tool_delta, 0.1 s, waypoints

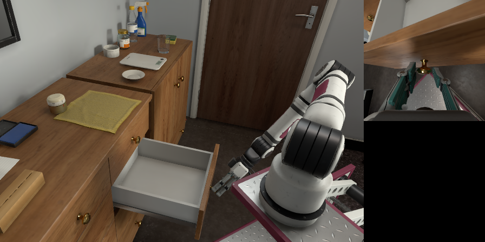R 211 851 787, -62 76 -21, 22 42 88, 40. Camera 1406, 4 56 83, 100 -7 0

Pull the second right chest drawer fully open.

R501500499500500500520
